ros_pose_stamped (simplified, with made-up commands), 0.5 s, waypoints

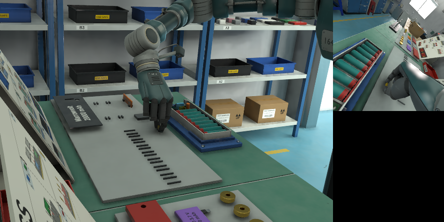R 570 -88 25, -1 1 -100, 1 100 1, 1, tips 15 35 125, 16 58 126, 6 43 74, -10 40 66, -21 39 60. Base. Camera 987 770 419, -42 -84 -35, -90 43 7
pose: {position: {x: 0.5705, y: -0.0877, z: 0.0252}, orientation: {x: -0.005, y: -1.000, z: -0.004, w: 0.005}}
gripper: {position: 0.0012}
thumb: {thumb_x: 0.0149, thumb_y: 0.0345, thumb_z: 0.1247}
index: {index_x: 0.0157, index_y: 0.0582, index_z: 0.1262}
middle: {middle_x: 0.0058, middle_y: 0.0432, middle_z: 0.0741}
ring: {ring_x: -0.0102, ring_y: 0.0404, ring_z: 0.0661}
little: {little_x: -0.0210, little_y: 0.0387, little_z: 0.0597}
base: {forward: 0.0000, left: 0.0000, turn_left: 0.000}

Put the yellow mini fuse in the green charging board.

pose: {position: {x: 0.5712, y: -0.0877, z: 0.0327}, orientation: {x: -0.005, y: -1.000, z: -0.003, w: 0.005}}
gripper: {position: 0.0000}
thumb: {thumb_x: 0.0163, thumb_y: 0.0460, thumb_z: 0.1205}
index: {index_x: 0.0177, index_y: 0.0468, index_z: 0.1221}
middle: {middle_x: 0.0063, middle_y: 0.0434, middle_z: 0.0694}
ring: {ring_x: -0.0102, ring_y: 0.0404, ring_z: 0.0613}
little: {little_x: -0.0202, little_y: 0.0393, little_z: 0.0554}
base: {forward: -0.0001, left: 0.0000, turn_left: 0.000}
